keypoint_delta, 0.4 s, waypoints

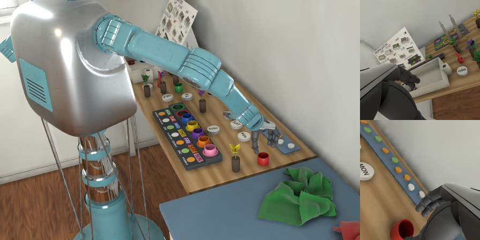R 224 911 1279, 0 100 0, 83 0 56, 52, tips 15 13 124, 22 79 125, 4 80 125. L -460 707 1916, 0 100 0, -72 0 -69, 96, tips 15 12 123, 21 -106 124, 4 -106 125. Base. Camera 983, -4 52 85, 100 8 0

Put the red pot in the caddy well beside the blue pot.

R500516501496501497504501502t500500500i500500500m500500500 L500500500 B500500500
